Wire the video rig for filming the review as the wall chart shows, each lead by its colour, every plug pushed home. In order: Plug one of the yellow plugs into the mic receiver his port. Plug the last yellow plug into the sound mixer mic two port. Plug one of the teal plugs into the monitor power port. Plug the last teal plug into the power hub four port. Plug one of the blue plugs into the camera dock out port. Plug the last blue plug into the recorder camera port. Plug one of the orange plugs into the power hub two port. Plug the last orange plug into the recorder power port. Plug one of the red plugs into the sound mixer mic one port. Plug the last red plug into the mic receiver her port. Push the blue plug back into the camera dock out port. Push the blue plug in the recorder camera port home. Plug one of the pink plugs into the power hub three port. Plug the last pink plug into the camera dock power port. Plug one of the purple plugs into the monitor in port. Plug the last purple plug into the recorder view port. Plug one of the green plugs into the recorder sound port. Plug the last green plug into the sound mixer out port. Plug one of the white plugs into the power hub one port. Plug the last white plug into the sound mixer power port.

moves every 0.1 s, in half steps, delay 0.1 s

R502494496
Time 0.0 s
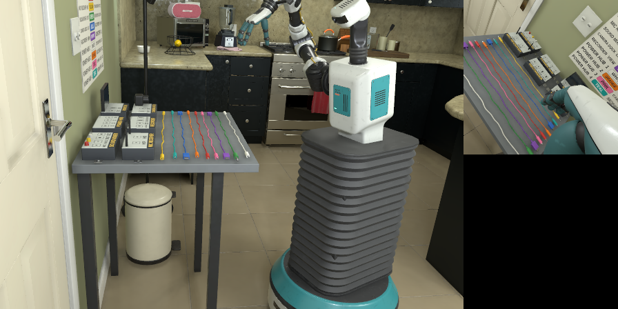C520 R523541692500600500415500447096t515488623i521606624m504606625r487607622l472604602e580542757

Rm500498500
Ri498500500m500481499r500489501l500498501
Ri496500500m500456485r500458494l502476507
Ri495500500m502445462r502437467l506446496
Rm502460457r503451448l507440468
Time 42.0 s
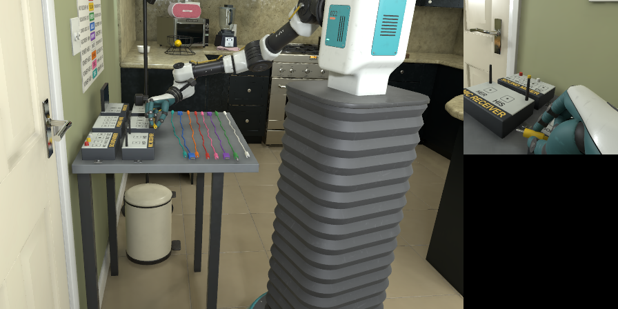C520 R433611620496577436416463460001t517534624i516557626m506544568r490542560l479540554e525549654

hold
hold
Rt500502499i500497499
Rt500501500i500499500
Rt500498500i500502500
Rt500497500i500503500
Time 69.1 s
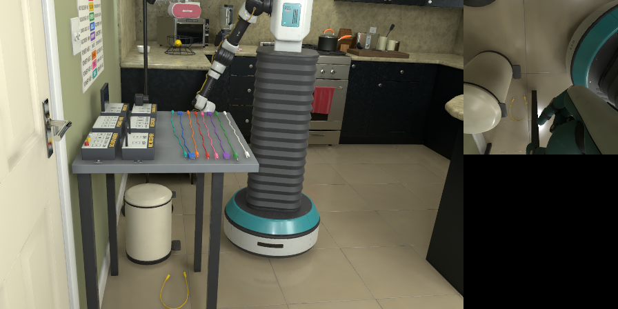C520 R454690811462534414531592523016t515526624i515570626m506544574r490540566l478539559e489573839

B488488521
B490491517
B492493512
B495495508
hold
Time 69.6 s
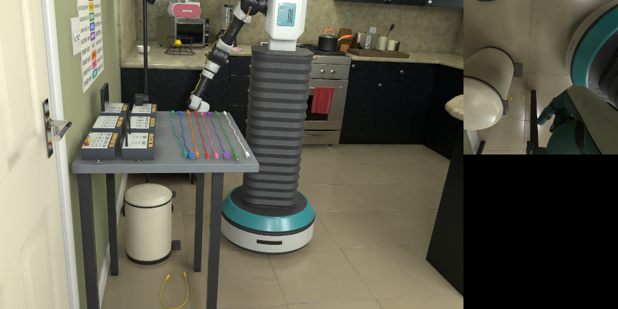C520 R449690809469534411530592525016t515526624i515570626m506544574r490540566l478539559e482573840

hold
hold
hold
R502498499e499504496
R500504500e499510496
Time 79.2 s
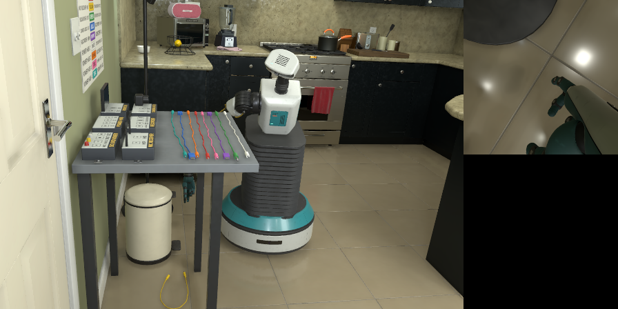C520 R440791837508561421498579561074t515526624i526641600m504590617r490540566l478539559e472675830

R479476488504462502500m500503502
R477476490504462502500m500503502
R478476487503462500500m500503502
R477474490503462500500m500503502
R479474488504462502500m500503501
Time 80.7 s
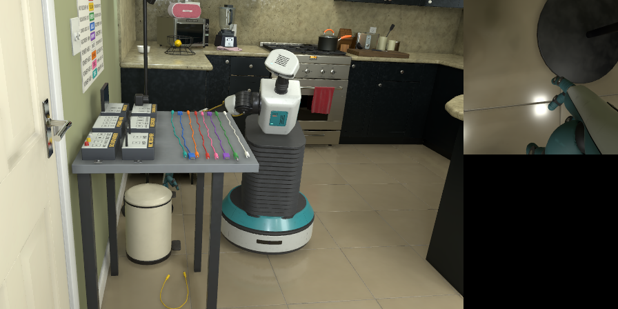C520 R424776831568567470445574539082t515526624i526641600m504606624r490540566l478539559e456662823

R476468485509464496500m500504500
R478468484509464496500m500504500
R476464485511464494500
R475464484510464493500
R474462482512464493500
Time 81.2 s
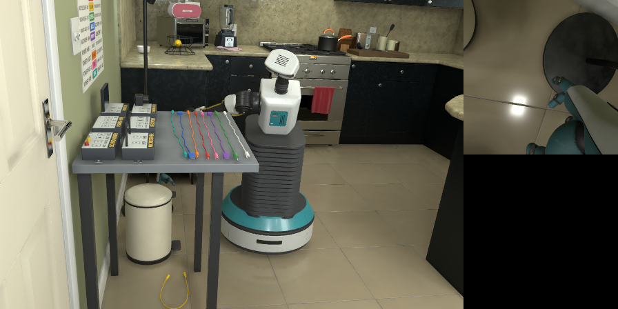C520 R418768829576565498438574527085t515526624i526641600m504611624r490540566l478539559e451658818

R472462479512464493500
R473460481515466494500
R472456476518468494500
R471452475521468494500
R469450473522468496500
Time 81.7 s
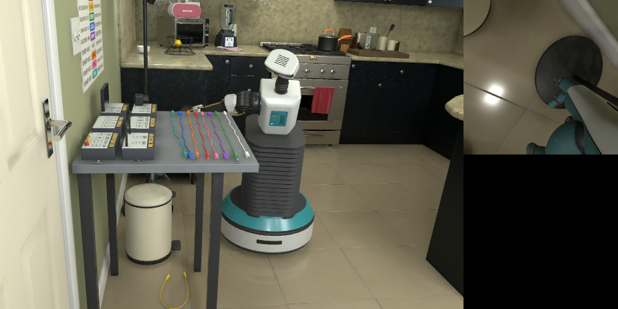C520 R411759825576558529436575518085t515526624i526641600m504611624r490540566l478539559e447653812

R468450471523470498500
R467448470524472499500
R467446467526472501500
R469446466528474504500
R468444461528474507500
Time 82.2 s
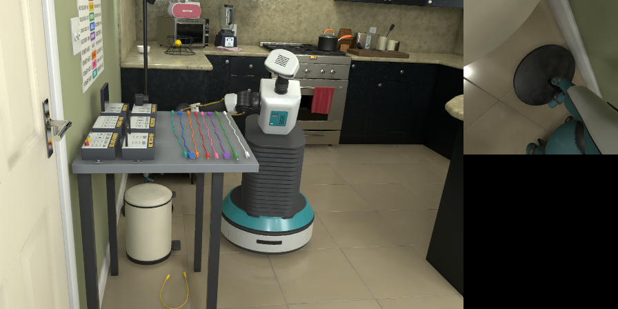C520 R401747818565548559432572517085t515526624i526641600m504611624r490540566l478539559e443649805

R469444459527476509500
R469444456527476512500
R472448453525476516500
R475448451522474519500
R477450447520474520500
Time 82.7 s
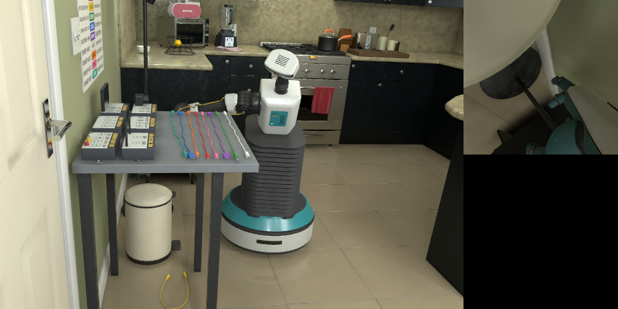C520 R392735808546538580422560517085t515526624i526641600m504611624r490540566l478539559e441647800

R479454443516474521500
R483460438513472520500
R485462431508468521500
R490466427504468519500
R494470422500466517500
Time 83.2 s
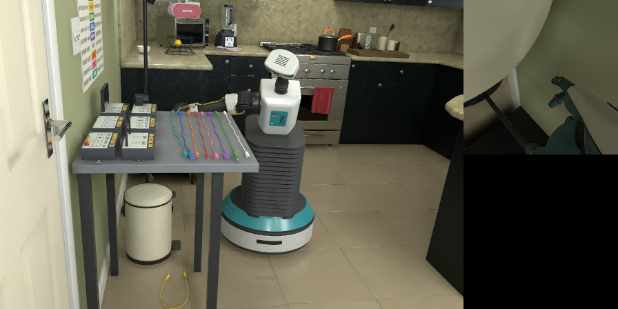C520 R386726792518534592410543502085t515526624i526641600m504611624r490540566l478539559e440646797

R498474421498466514500
R501478422497464510500
R502480423494462505500
R505484424494462502500
R506484425494462499500
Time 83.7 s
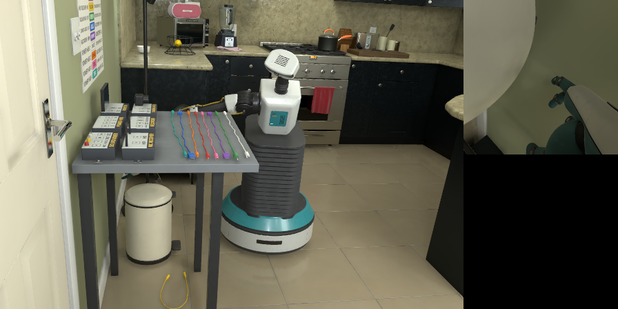C520 R383721771486537592410535472085t515526624i526641600m504611624r490540566l478539559e441649796

R510490430496462498500
R509490433498460497500
R515492436498462494500
R515494441501464492500
R513494445502462493500
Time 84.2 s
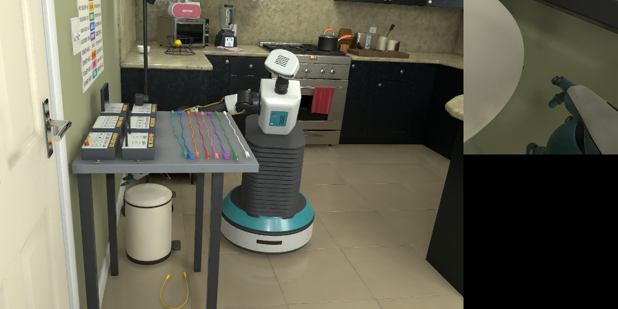C520 R385720753459540582425536445085t515526624i526641600m504611624r490540566l478539559e442652796

R516498448504462492500
R517498452504462492500
R517502457506464491500
R515502461507464492500
R517504462510464493500
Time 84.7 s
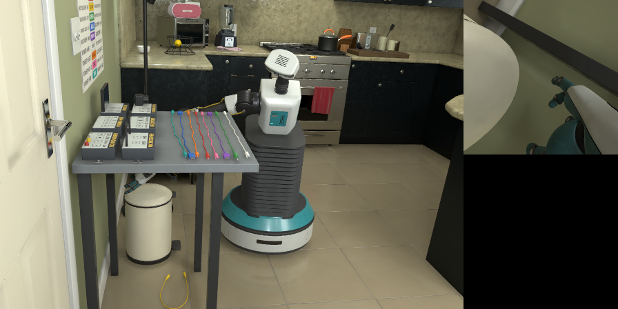C520 R388722738436540565452545425085t515526624i526641600m504611624r490540566l478539559e443655796

R517504467510464493500
R519506468510464493500
R515508471511464494500
R517510472511464494500
R518512474514464495500
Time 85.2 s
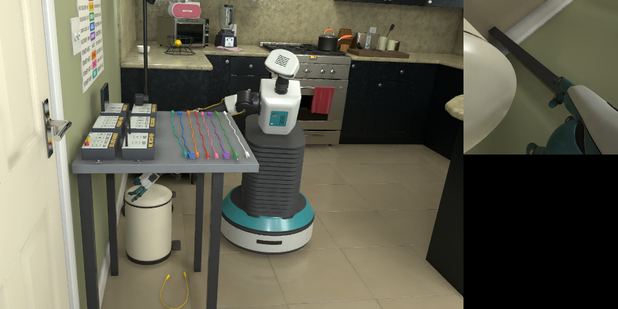C520 R391724730422539549476553419085t515526624i526641600m504611624r490540566l478539559e444656797

R519510476512464496500
R514508482509470496500
R507500492
hold
R502496503500500500500
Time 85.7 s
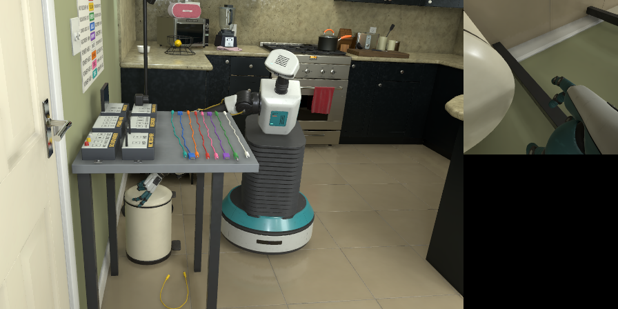C520 R393727725414538533496560420085t515526624i526641600m504611624r490540566l478539559e445658799

hold
hold
hold
hold
R501494504
hold
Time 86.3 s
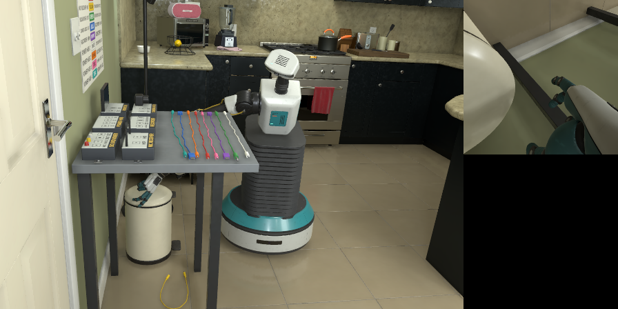C520 R394727725414538533496560420085t515526624i526641600m504611624r490540566l478539559e445658799

R501494504
hold
hold
hold
R508500494504486499500
R514506485509472498500
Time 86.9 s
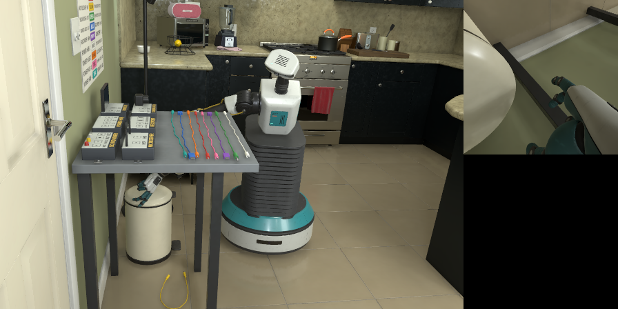C520 R394727725414538533496560420085t515526624i526641600m504611624r490540566l478539559e445657799

R520512480512464499500
R521512482513464500500
R521514482513464500500
R521512482510464500500
R521512482510462500500
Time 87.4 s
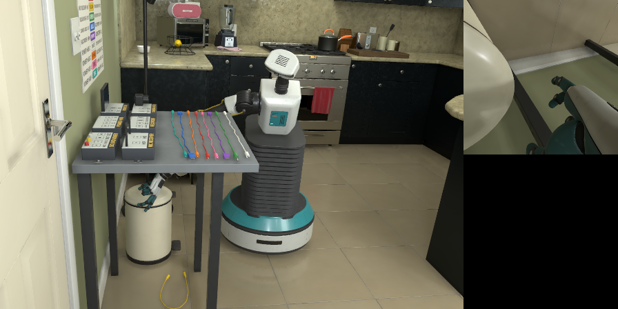C520 R398730719408536512517568428085t515526624i526641600m504611624r490540566l478539559e446660801

R522512483510462503500
R524512482510462503500
R525512484508462504500
R525508484508464504500
R525510486505466504500
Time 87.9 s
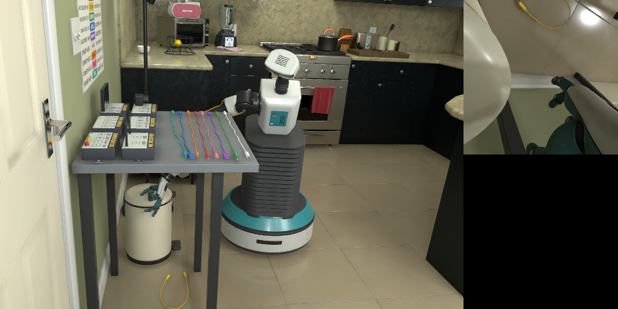C520 R403734713407535485537574443085t515526624i526641600m504611624r490540566l478539559e448663803

R520508487505470504500
R517506490504474505500
R514500492502482503500
R510498497501488502500
R506496501
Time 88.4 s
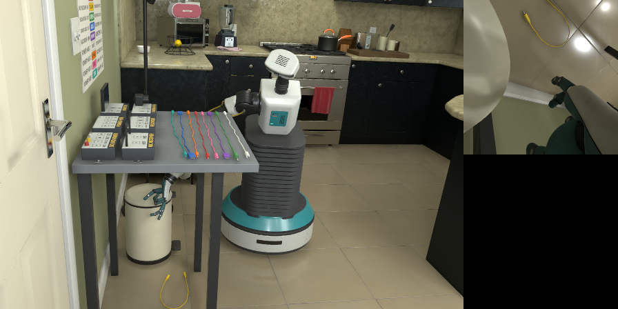C520 R408737709412533465546577456085t515526624i526641600m504611624r490540566l478539559e450665805

R502496503500496500500
R501496502
hold
hold
hold
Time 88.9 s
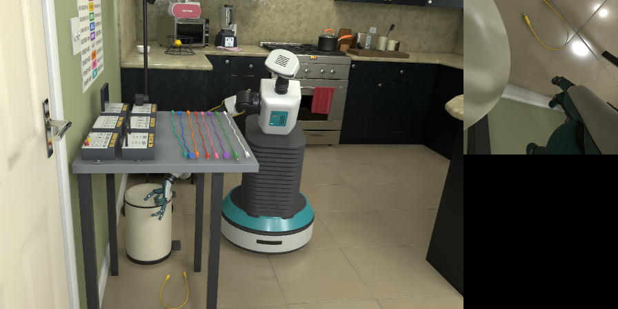C520 R409737709414533462548577458085t515526624i526641600m504611624r490540566l478539559e450665805

B501496502
B504484508
B508469515
B512456521
B514450524
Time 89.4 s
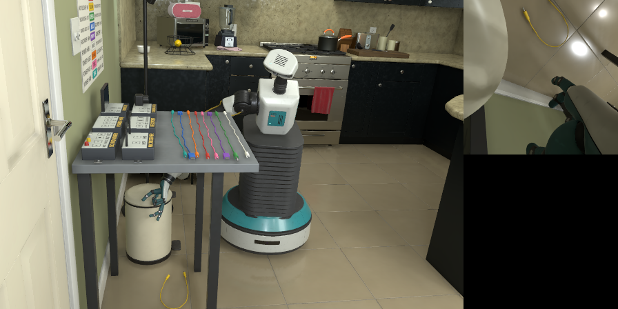C520 R405737704414532460548577459085t515526624i526641600m504611624r490540566l478539559e444665801

B513452523
B510462518
B506477511
B503489507
B504486512
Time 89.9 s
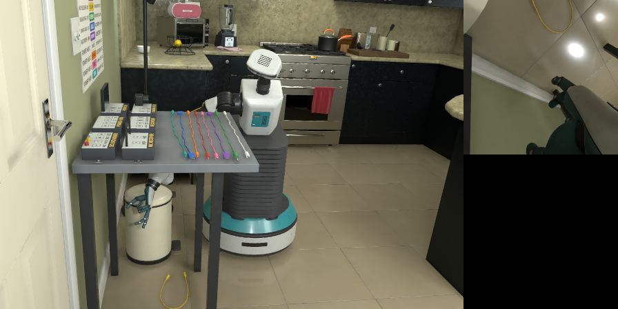C520 R392738687417533454551577463085t515526624i526641600m504611624r490540566l478539559e424664786

B509472524
B514458535
B516451541
B516451541
B514458536
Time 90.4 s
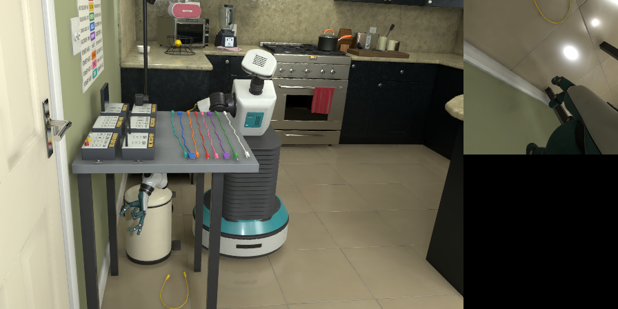C520 R389738667422533447555577468085t515526624i526641600m504611624r490540566l478539559e413665769

B509471525
hold
hold
hold
hold
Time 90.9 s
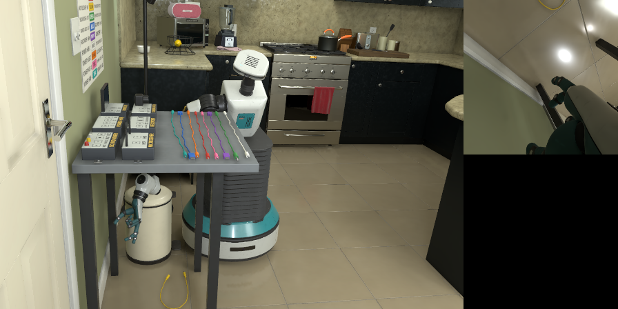C520 R388737651426533441557577472085t515526624i526641600m504611624r490540566l478539559e403664755

hold
hold
hold
hold
R506506511501506494500
R510520520503512488500
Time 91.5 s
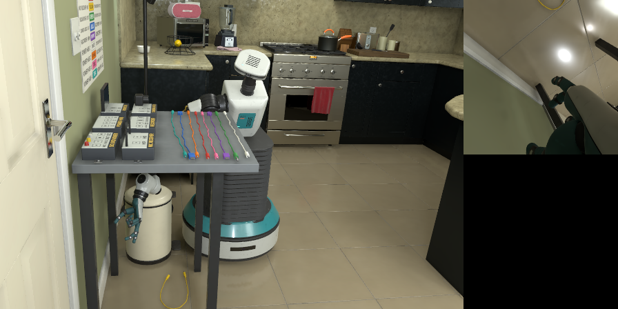C520 R388737652426533441557577472085t515526624i526641600m504611624r490540566l478539559e404665755

R517532530504518482500
R520536533504520479500
R523538533504522479500
R523538533507522480500
R523538533507522480500
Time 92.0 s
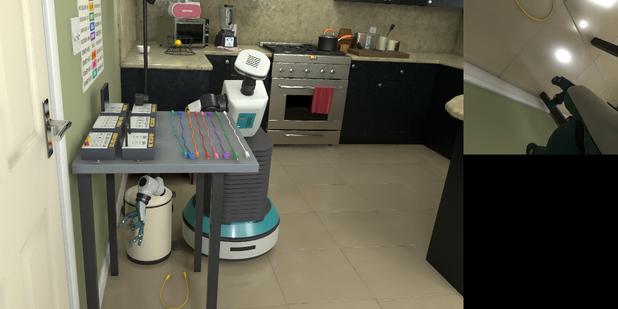C520 R392746658424545453563570466085t515526624i526641600m504611624r490540566l478539559e407670758

R523540533507522480500
R523542533508524481500
R521542534511522482500
R522540536511522482500
R522542536511522482500
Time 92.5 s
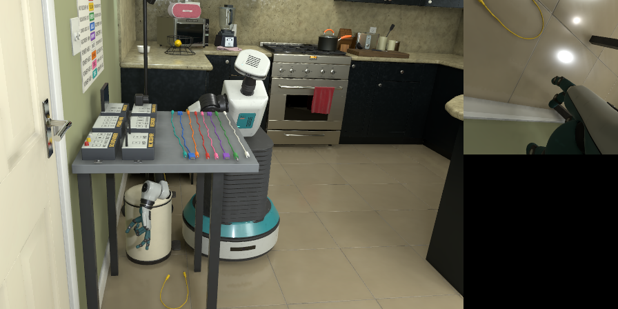C520 R397758667426560472566562458085t515526624i526641600m504611624r490540566l478539559e413678760

R525542536512522483500
R522542536514522485500
R523544538515522484500
R525546539514522482500
R525544539515520484500
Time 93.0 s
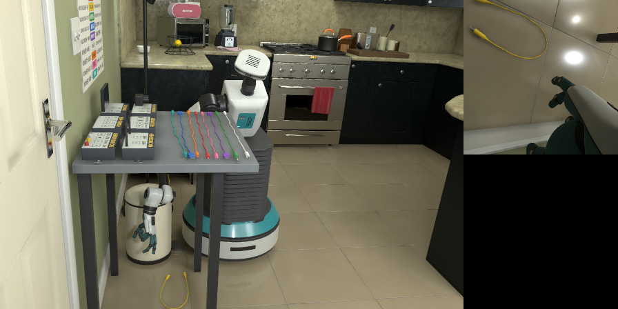C520 R403770677432573493566557452085t515526624i526641600m504611624r490540566l478539559e419684761

R527544539515520484500
R526544538516520485500
R526546541518522484500
R527546542519520486500
R528546544519520486500
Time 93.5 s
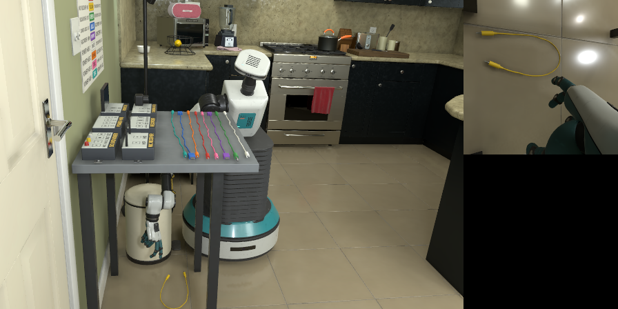C520 R410783687443581515565555448085t515526624i526641600m504611624r490540566l478539559e426690760

R531546544519520486500
R529546545518520487500
R529544545518518487500
R527542545518518487500
R525534539514514489500
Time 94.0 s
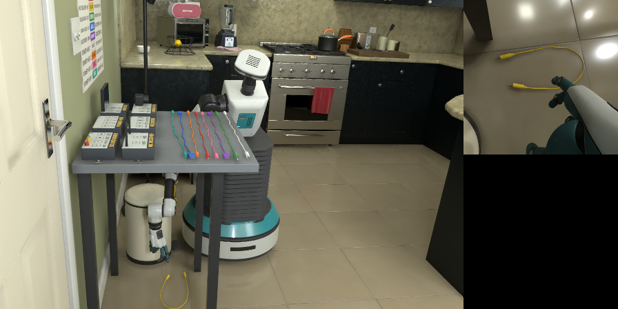C520 R418796700459583538563556446085t515526624i526641600m504611624r490540566l478539559e435696756

R522526529511512492500
R513512518
hold
hold
hold
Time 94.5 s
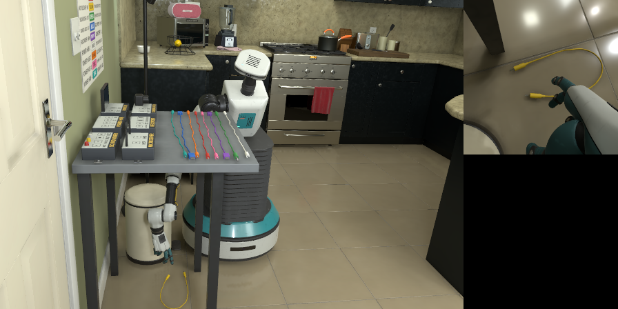C520 R422801705466582546562557445085t515526624i526641600m504611624r490540566l478539559e437697754

hold
hold
hold
R499498498
hold
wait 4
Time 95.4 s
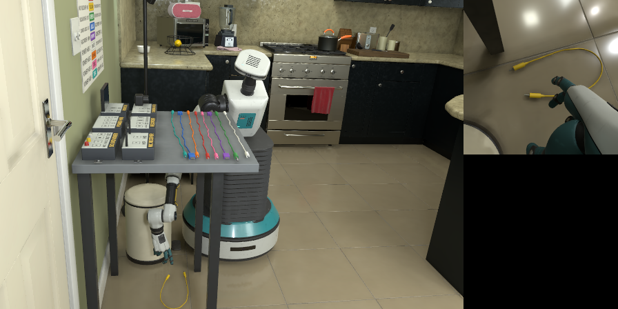C520 R422801705466582546562557445085t515526624i526641600m504611624r490540566l478539559e437697754

R504508505496506501500
R507520510492512503500
R509530516491516504500
R510528513491516504500
R510528513491518504500
R510530513491518504500
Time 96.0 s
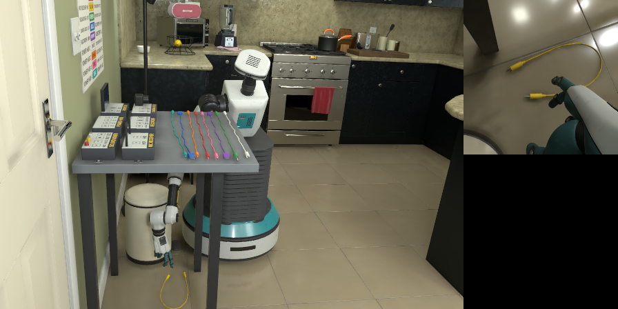C520 R423807707468583545555555437085t515526624i526641600m504611624r490540566l478539559e440699755

R508530514491516504500
R510530513491516504500
R507528512490516507500
R510530513490516507500
R508526511491514504500
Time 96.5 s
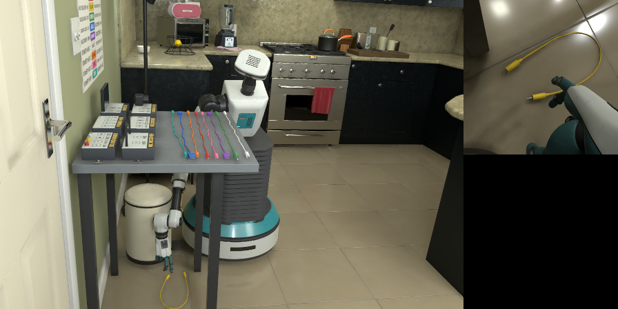C520 R426815710472586543543552426085t515526624i526641600m504611624r490540566l478539559e446701756

R507522510492512503500
R503512508494508502500
hold
hold
hold
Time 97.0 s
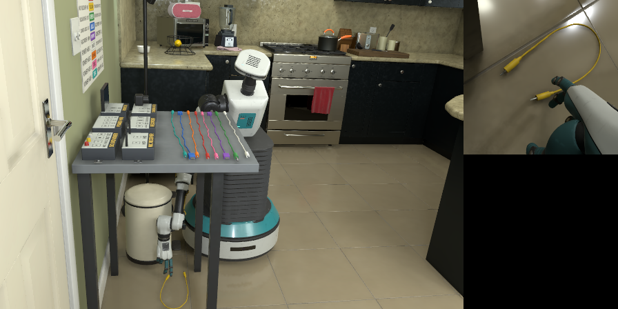C520 R427821712473587541535549420085t515526624i526641600m504611624r490540566l478539559e449703755

hold
R502506503
R504516505503500500500
R504520505
R502516503
R501512504
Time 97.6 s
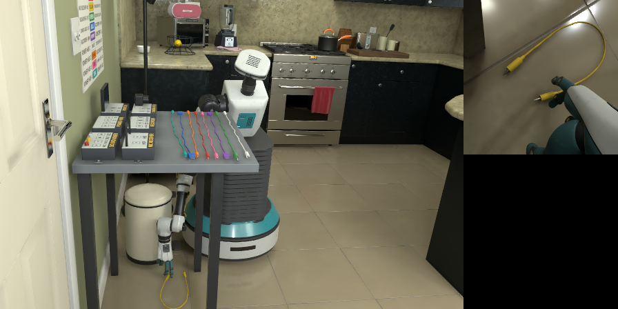C520 R428824713473587542535550420085t515526624i526641600m504611624r490540566l478539559e452703750

R501506502
R500504500
R500504500
R502500499
hold
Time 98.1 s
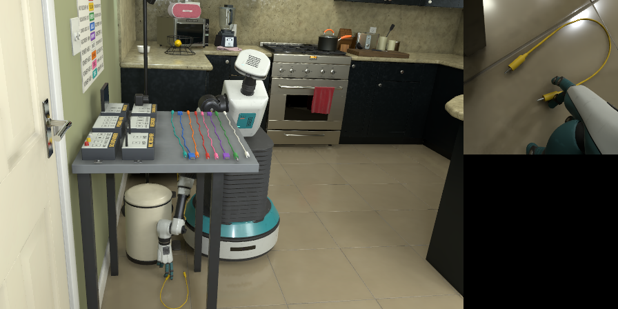C520 R428827713473587542535549420084t515526624i526641600m505609625r490540566l478539559e454703743

Rm498502500
Rm498502500
Rm498503500
hold
R500494503m498504499
hold
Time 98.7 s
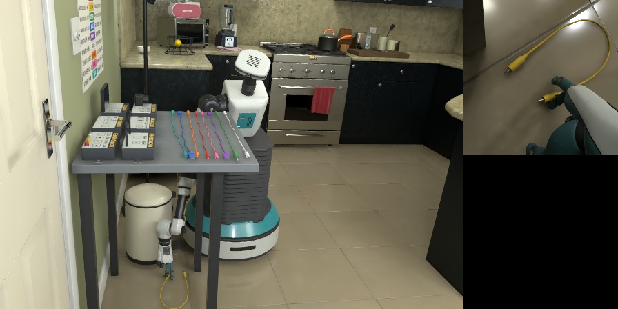C520 R428827713473587541535549420084t515526624i526641600m504608625r490540566l478539559e454703743

R500494503501500502500m499504499
hold
Rm501502500
Rm502501500
Ri499499501m502501500
Rm502500501
